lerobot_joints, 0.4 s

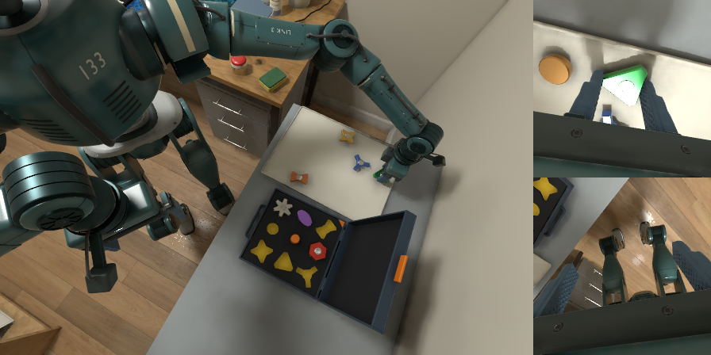R joints 101 14 -80 105 -76 99 -87, 352 9 293, 0 0 -100, 0 -100 0, 110. L joints 69 67 -93 47 99 -68 12, 432 630 23, 0 0 -100, 55 -84 0, 43. Torso joints 412. Base. Camera 517 155 731, -32 18 -93, 47 88 1
{"right_j1.pos": 100.7, "right_j2.pos": 14.3, "right_j3.pos": -79.8, "right_j4.pos": 105.5, "right_j5.pos": -76.4, "right_j6.pos": 99.3, "right_j7.pos": -86.8, "right_grip.pos": 100, "left_j1.pos": 69.4, "left_j2.pos": 67.4, "left_j3.pos": -93.0, "left_j4.pos": 47.3, "left_j5.pos": 99.4, "left_j6.pos": -68.4, "left_j7.pos": 11.7, "left_grip.pos": 39, "t1.pos": 412.0, "forward.pos": 0.0, "left.pos": 0.0, "turn_left.pos": 0.0}

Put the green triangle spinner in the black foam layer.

{"right_j1.pos": 100.7, "right_j2.pos": 14.4, "right_j3.pos": -79.9, "right_j4.pos": 105.5, "right_j5.pos": -76.4, "right_j6.pos": 99.3, "right_j7.pos": -86.8, "right_grip.pos": 100, "left_j1.pos": 76.2, "left_j2.pos": 74.2, "left_j3.pos": -91.2, "left_j4.pos": 63.7, "left_j5.pos": 93.3, "left_j6.pos": -75.4, "left_j7.pos": 24.9, "left_grip.pos": 30, "t1.pos": 412.0, "forward.pos": 0.0, "left.pos": 0.0, "turn_left.pos": 0.0}
